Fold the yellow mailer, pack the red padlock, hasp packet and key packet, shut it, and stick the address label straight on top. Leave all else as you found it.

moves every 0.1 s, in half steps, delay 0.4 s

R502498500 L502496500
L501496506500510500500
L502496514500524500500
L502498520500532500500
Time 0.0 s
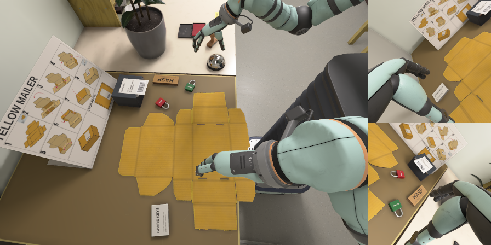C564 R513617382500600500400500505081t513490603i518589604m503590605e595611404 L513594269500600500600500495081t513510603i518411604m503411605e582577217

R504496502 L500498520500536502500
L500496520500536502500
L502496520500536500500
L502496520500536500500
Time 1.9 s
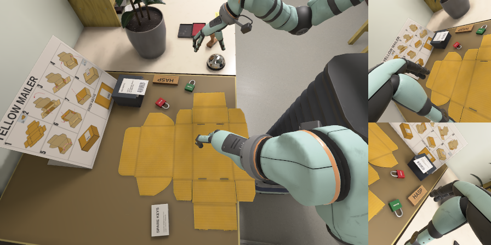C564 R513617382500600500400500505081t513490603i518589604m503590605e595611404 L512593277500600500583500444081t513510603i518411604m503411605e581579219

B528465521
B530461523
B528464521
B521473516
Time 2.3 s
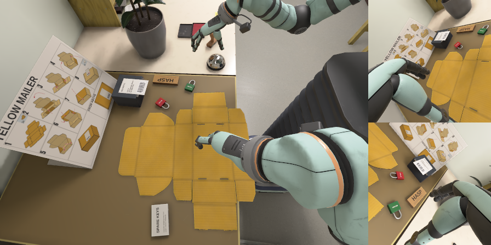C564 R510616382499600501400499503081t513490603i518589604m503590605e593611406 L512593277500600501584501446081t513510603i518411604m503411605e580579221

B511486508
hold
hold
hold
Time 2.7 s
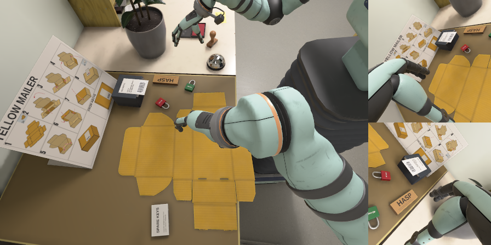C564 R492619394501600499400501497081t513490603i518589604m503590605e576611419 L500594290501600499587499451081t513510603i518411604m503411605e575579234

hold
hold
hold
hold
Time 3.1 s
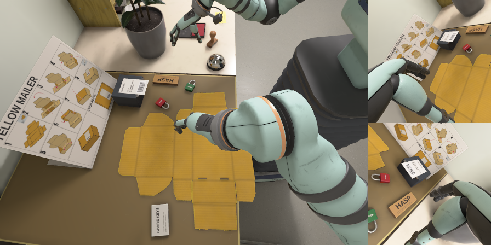C564 R493616391500600501400500496081t513490603i518589604m503590605e572611421 L502593286500600500588500452081t513510603i518411604m503411605e575579235

L507496495
hold
hold
R502502498 L502502498e498496498
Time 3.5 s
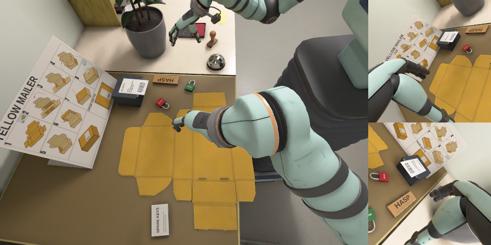C564 R491618394500600500400500496081t513490603i518589604m503590605e572611422 L500594289500600499588499452081t513510603i518411604m503411605e574579237

R499516504e498518489 L499514504e499492487
R499530506e499536484 L499528506e499498484
R499542504e502548482 L499542504e499512484
R502548500e503552484 L502548502e501518486
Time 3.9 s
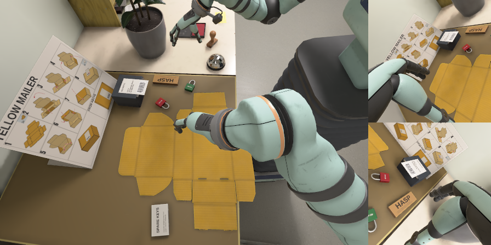C564 R492617392500600500400500496081t513490603i518589604m503590605e572611421 L501593288500600500588500452081t513510603i518411604m503411605e574579236

R504546501e503550486 L504546499e500524488
R504540499e499546487 L504538499e498526491
R504536501e496544489 L502532500e495524493
R502538502e497546487 L502538502e495526493
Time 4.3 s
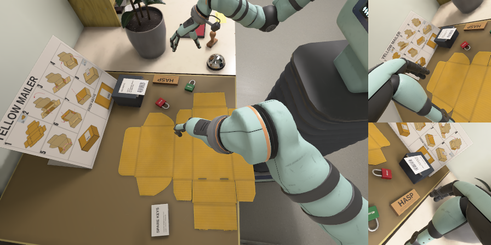C564 R491626393500600500400500496081t513490603i518589604m503590605e573618419 L500602288500600500588500452081t513510603i518411604m503411605e575580233

R502538502e497546485 L502538502e495528495
R502536500e497544485 L502536502e495528495
R502536500e497544485 L504534503e495526495
R502534500e495544483 L504534501e495524493
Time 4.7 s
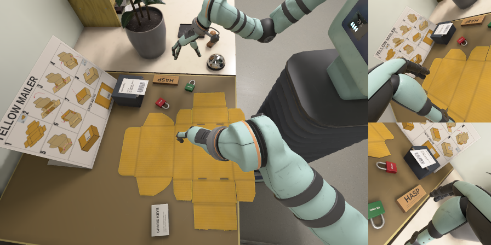C564 R492636393500600500400500496081t513490603i518589604m503590605e574629416 L500612288500600500588500452081t513510603i518411604m503411605e575585231

R504532503e494544478 L502532500e495522493
R502526502e493544474 L502524500e493518493
R502512500e492532470 L504512503e495508493
Re495512476 L504500501e496498497
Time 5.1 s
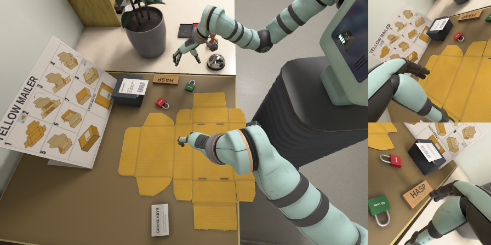C564 R492645393500600500400500496081t513490603i518589604m503590605e574639413 L500621288500600500588500452081t513510603i518411604m503411605e574591229

Le498496502
hold
hold
hold
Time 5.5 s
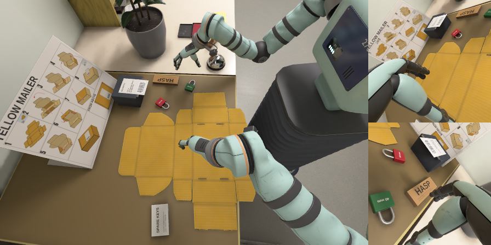C564 R491649393500600500400500496081t513490603i518589604m503590605e572649407 L500626288500600500588500452081t513510603i518411604m503411605e574595227

hold
Li499500500m500510501
L502498502i497500500m500536490
Li496500500m501549469
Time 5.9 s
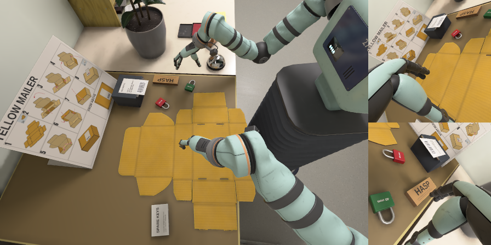C564 R492649393500600500400500496081t513490603i518589604m503590605e573649406 L501625288500600500588500452081t513510603i518411604m503411605e574594227

Li496500500m502536462
Lm501516471
Lm501504488
Lm500502494
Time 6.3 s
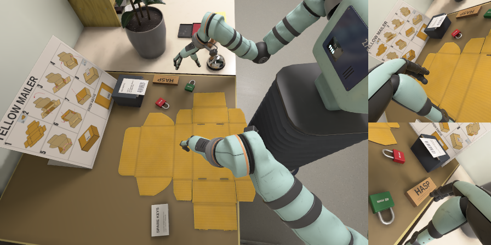C564 R492649393500600500400500496081t513490603i518589604m503590605e573649406 L500625288500600500588500452074t513510603i516411604m503437601e574594227

Lm500501496
hold
Ri498500500m500490501
Ri497500500m500463490
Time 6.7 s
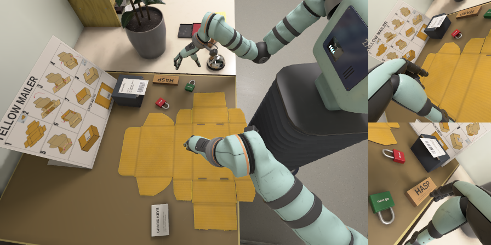C564 R492649393500600500400500496081t513490603i518589604m503590605e573649406 L500625288500600500588500452060t513510603i513412604m505463566e574594227

Ri496500500m501451469
Ri497500500m502464462
Rm501484471
hold
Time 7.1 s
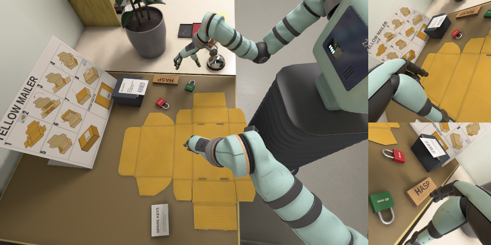C564 R492649393500600500400500496081t513490603i517589604m503583606e573649406 L500625288500600500588500452060t513511603i513412604m505464563e574594227

Rm500498494
Rm500500496
R515498487500496502500t500505501i500496501e505504507 L506502501500506500500
R540498457499488504500t500509500i499491499e518512522 L510514502500520500500
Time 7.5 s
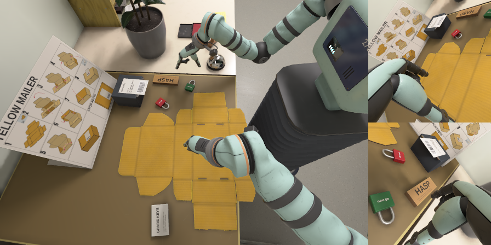C564 R492649393500600500400500496061t513490603i513589604m505538567e573649406 L500626288500600500588500452060t513511603i513412604m505464563e574594227

R559498435497484504500t500511496i499488494e523512537 L513524505500530500500
R564500426497482504500t500512489i500486487e519508545 L515528505500532500500
R564502426497480505500t500511487i500490488e513502548 L515526505500532500500
R567502424497480505500t500507495i500499499e509502535 L515528505500534500500
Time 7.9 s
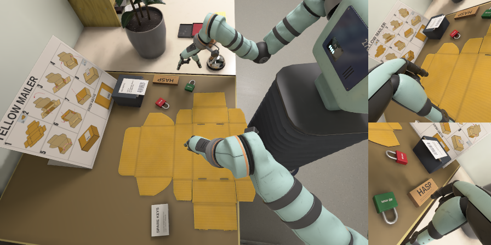C564 R494649390499600500400499493057t513492604i513586605m505537563e573649407 L501627288500600500586500449060t513511603i513412604m505464563e574594227

R567500424497480504500t500510499i501492498m500499498e507500518 L513528505500534500500
R564500426497480504500t500502498i501498498m500499500e502500509 L514528503500532500500
R564500426495480503500t500504499i501496500m501500500e507504495 L514526503500532500500
R565500424495480503500t500497498i500503499m500500501e502504490 L516526503500534500500
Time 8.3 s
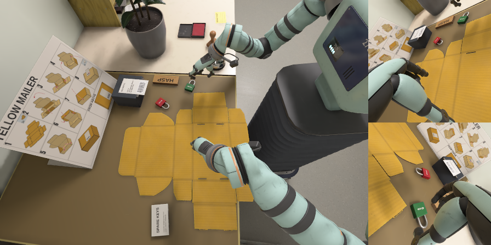C564 R507650374495600499402495480033t513508594i513569593m505537562e578651416 L504633289500600500571500429060t513511603i513412604m505464563e576599227

R565500424497480505500t500498498e491496494 L516526503500534500500
R564500426497480505500e492498488 L515528505500532500500
R564500426497480504500i499501499e482492486 L515528505500532500500
R564500426497480504500e470484488 L515532505500532500500
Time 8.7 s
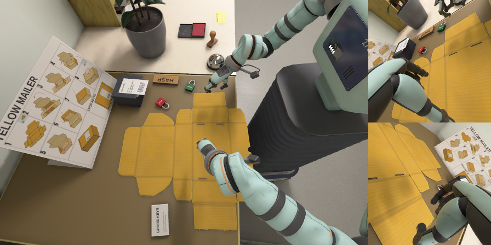C564 R521651357492600496406491466026t513513593i514566593m505536562e579652417 L506640289500600500550500414060t513511603i513412604m505464563e576603228

R564500426497480504500e469484483 L511546504498528500500
R564500426497480504500e482492468 L507566504498518500500
R554518438497482504500e495498476 L505562503500508500500
R535552460498488502500e499500506 L505532503
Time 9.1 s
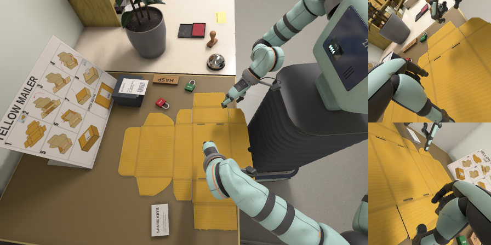C564 R535651340488599494413487453029t513511591i513568591m505536562e577651415 L509646290500600501527501404060t513511603i513412604m505464563e576608230

R518560483498494502500
R506532499 L502496502
R501506504
hold
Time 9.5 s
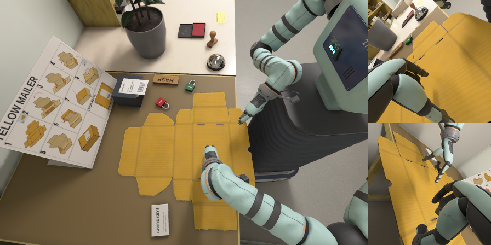C564 R547655325487599491420484442029t513511591i513568591m505536562e574649409 L511659290501600501516501401060t513511603i513412604m505464563e576615233

R502498500
hold
L502496502
R503496505
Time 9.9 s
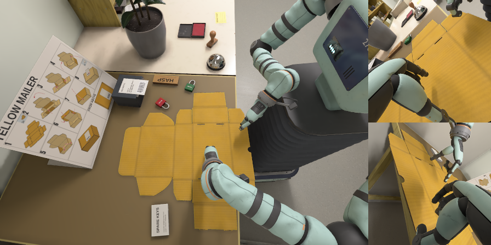C564 R548662324486599490421483441029t513511591i513568591m505536562e574649412 L511659290500600500516500401060t513511603i513412604m505464563e576615233

R503494505 L501496504
hold
hold
hold
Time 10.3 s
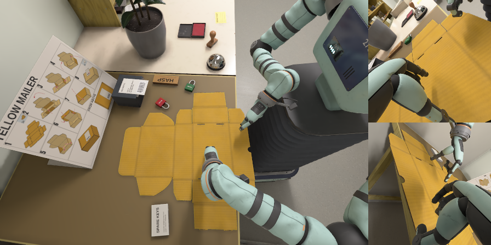C564 R548662324486599490421483441029t513511591i513568591m505536562e574649412 L511659290500600500516500401060t513511603i513412604m505464563e576615233

L500510500
L500524500
L502530502
L502528502
L502516500
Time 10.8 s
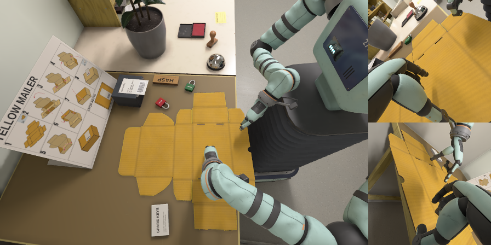C564 R548661324486599490421483441029t513511591i513568591m505536562e574649412 L511659290500600500516500401060t513511603i513412604m505464563e576615233

hold
hold
Li500498499
Li501498499
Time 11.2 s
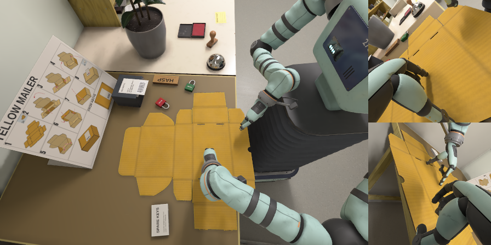C564 R548661324486599490421483441029t513511591i513568591m505536562e574649412 L510666290500600501516501401060t513511603i513412604m505464563e576618235

L502502502e505526513
Le510550529
Le513560537
Lt500498501i500497499e511558543
Li500496499e509554545
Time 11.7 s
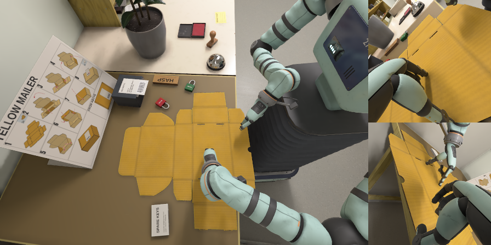C564 R548661324486599490421483441029t513511591i513568591m505536562e574649412 L510666290500600500516500401060t512511603i513412604m505464563e576619235

hold
L502502500e501514515
hold
hold
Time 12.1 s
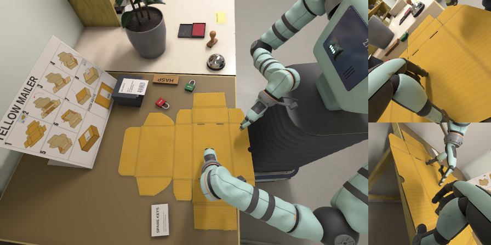C564 R548661324486599490421483441029t513511591i513568591m505536562e574650412 L510666290500600501516501401061t513511603i513412604m505464563e578630242

R498512500 L502506502
R496526499500500502500 L502508502
R496528499 L502512500
R495524497500500502500 L502514500t501498501
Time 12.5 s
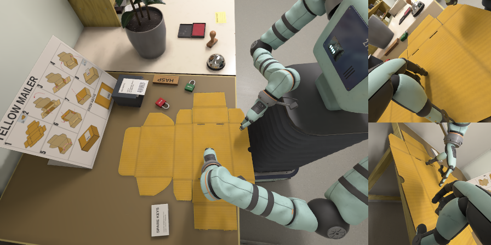C564 R548661324486599490421483441029t513511591i513568591m505536562e574650412 L510666290500600500516500401061t513511603i513410604m505464563e579634246

R485514493 L508514502
R475502491500500502500 L512514500t501497501i501499500
R481486494500500512500e482490496 L510514500
R490472498500500520500t499501500 Lt504497501
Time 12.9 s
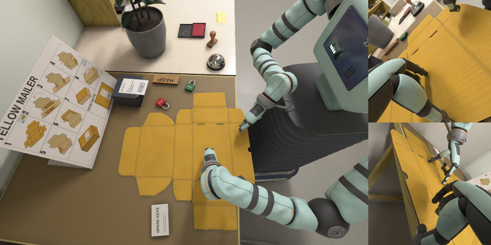C564 R548666323485598490422482441029t513511591i513568591m505536562e574649413 L510666290500600500516500401062t513511603i513410603m505464563e579634246

R488460500501498515500 Lt505497502i504500501
R484454499501496504500t497504499 Lt507496502i506500501
R474452497501492494500t497505498 Lt508496502
R468454495500488488500 Lt508496502i507501501
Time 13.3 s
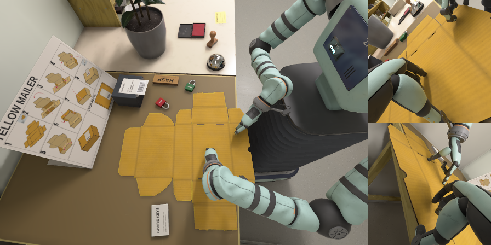C564 R544667322481598490422479441032t514508591i513568591m505536562e572648413 L511666290500600500516500401062t509512603i510410603m505464563e580634245

R462460496500482488500t496506497 Lt509496502
R456468495500480488500 Lt509496502i508501501
R448480495500482492500t496506497 Lt509496502
R445492497499484496500t497505498 Lt510495502i509502502
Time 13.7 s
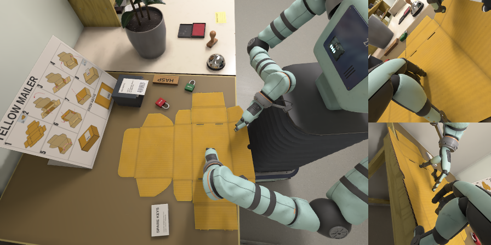C564 R541659322478597490425476438033t515507592i513568591m505536562e569646412 L511666290499600500516500401062t509511603i510410603m505464563e580634245

R445508499
R445516499500496502500t499501499e481480510 Lt510495502
R447522499 Lt509495502i506503501
R453518502t499499500
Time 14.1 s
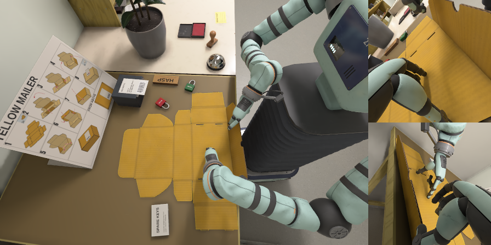C564 R533652321488599488432483428029t513511590i513568591m505536562e560639413 L511666290499600500517500401062t510511603i511410603m505464563e580634245

R475480503500496500500t500498500 L508514500
R496442507500490500500t499497500 Lt505494502i504504502
R499450536500480500500 Lt503494502
R490474567498470500500t500498500 Lt502494502i503506502
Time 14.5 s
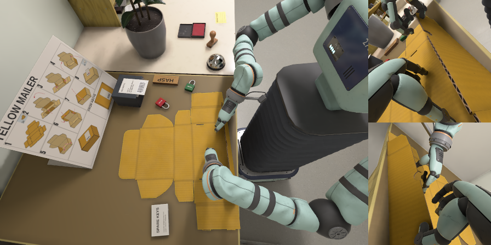C564 R521655321489599487436483425026t512514589i513568591m505536562e555634414 L511666290500600500516500401062t515511603i514410603m505464563e580634245

R485490585498464500500t501498500 Lt501494502
R482496588500464500500 Lt500494502i502507502
R482506588500464500500t501499500 Lt500494502
R486516587500464500500 Lt499494502i501508502
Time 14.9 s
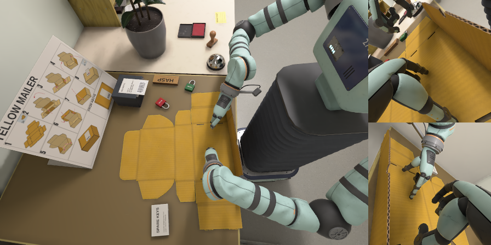C564 R518648324490599487442483421028t511512590i513568591m505536562e552629418 L511666290500600500516500401062t517511603i516409603m505464563e580634245

R494532580500466500500e530496553 Li501509503
R499546575500470498500e533510539 Lt499493502i501511503
R501556572500470498500e532514531 Lt498493502i500512503
R503556566502472500500 Li500513503
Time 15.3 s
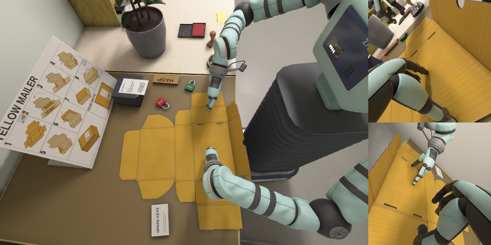C564 R514648343494598484465483408029t512511590i513568591m505536562e553622437 L512666290500600500516500401062t516511603i516410603m505464563e580634245

R502534539502484500500 Li500513503
R500510512 Lt498492502i500514503
R498498500500498500500 Li500515503
Lt498491502
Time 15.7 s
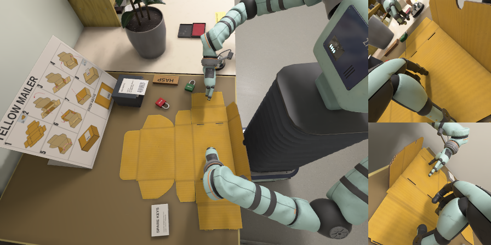C564 R514657360498598482488482402029t513511591i513568591m505536562e560623447 L512666291500600501516501401062t515512603i514411604m505464563e581634245

R500498498
Lt498490503
hold
R499498496 Lt497489503
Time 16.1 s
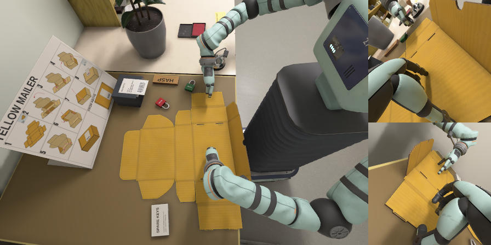C564 R514662366499598482495482402029t513511591i513568591m505536562e562624449 L512666291500600501516501401062t514512603i513412604m505464563e581634245

R497500495
Lt497489503
hold
Lt497488503i500514503
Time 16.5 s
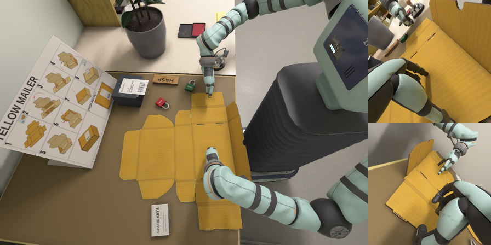C564 R514662366499598482495482402029t513511591i513568591m505536562e562624449 L512666291500600501516501401062t514512603i513412604m505464563e581634245

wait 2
Lt497488503
R498500498
R495510495502498500500
R491520494502496500500
R489524494500494500500 Lt497488503
R489522492500494500500
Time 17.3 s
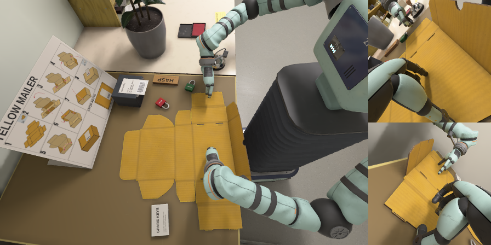C564 R514662365499598482495482402029t513511591i513568591m505536562e562624448 L512666291500600501516501401061t513511603i513412604m505464563e581634245

R493512482498496500500 Lt497487503
R499498475492500500500
R500478482484500501500
R500462488478500499500
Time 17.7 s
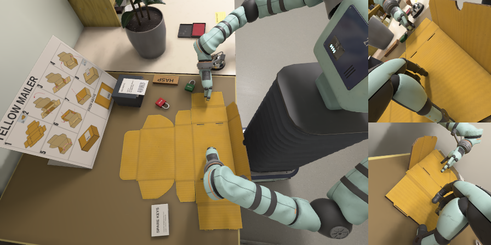C564 R512667365500598483499483402029t513511591i513568591m505536562e561626446 L512666291500600501516501401061t513511603i513412604m505464563e581634245

R500456488478500499500t500503499
R502456482484500501500t500504499 Lt498486503i502513503
R502458472492500500500t499505499
R501462465498500500500
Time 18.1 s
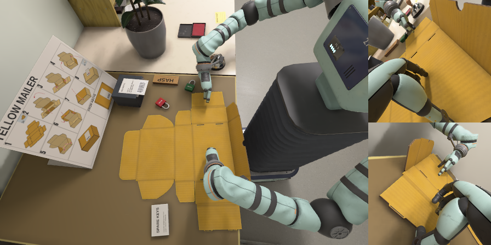C564 R511665361500597475500475403032t513508591i513568591m505536562e561628443 L512666291500600501516501401061t512512603i512413604m505464563e581634245

R502468460504500499500t499505498 Lt499486503
R499472457508500500500t499505498
R482478470513500499500 Lt500485503i503512502
R458482485515500499500t499502499
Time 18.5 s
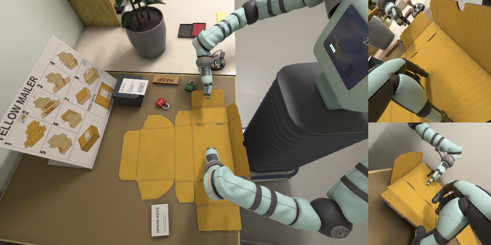C564 R511656358499594466499466406032t514508591i513568591m505536562e562627444 L512666291500600502516502401060t511511603i512414605m505464563e581634245

R437488481512500500500t500498500
R426500464512500500500t500497501 Lt500486504
R423516457510500500500
R427530460508500502500
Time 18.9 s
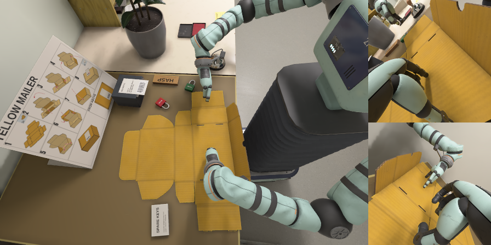C564 R509650352500596474499474404026t513514590i513568591m505536562e555622441 L512666290500600501516501401059t511511603i512414604m505464563e581634245

R441550471t500499500 Lt501486503
R457566483
R477564493502502502500
R493550494 Li503513503
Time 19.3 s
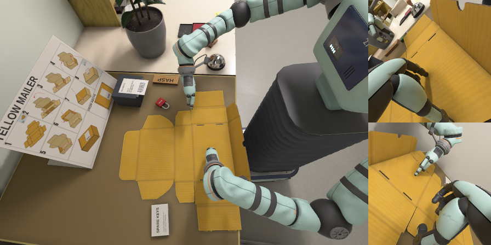C564 R493653346501598481500481402029t513511590i513568591m505536562e545616426 L512666290500600501516501401059t512511603i513413604m505464563e581634245

R499526485498500502500
R501502478492500500500
R502476482482500500500
R502456488473500501500
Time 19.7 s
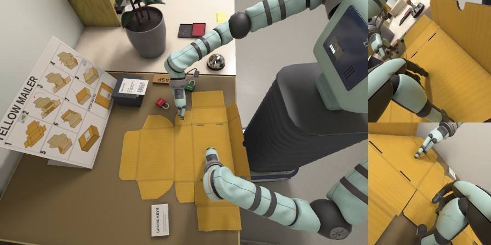C564 R485666342500599483499483401029t513511591i513568591m505536562e543617411 L512666290500600501516501401059t512510603i513413604m505464563e581634245

R501448484477500501500
R503450474487500501500t500504499
R503458466498500500500
R503468466506500499500t501504499
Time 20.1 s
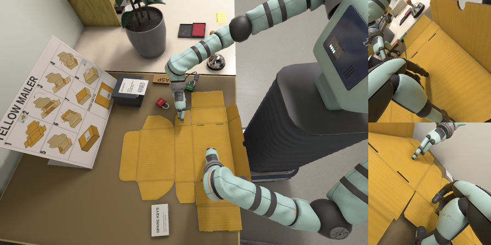C564 R485665339500596474500474404032t512508591i513568591m505536562e544619408 L512666290500600501516501401059t513511603i513414604m505464563e581634245

R501482494513500499500t501504499
R501494527515500499500t502503499 L502516500496502499500
R499514543516500499500t501500500
R498532540518500500500t500498500 Lt498486503
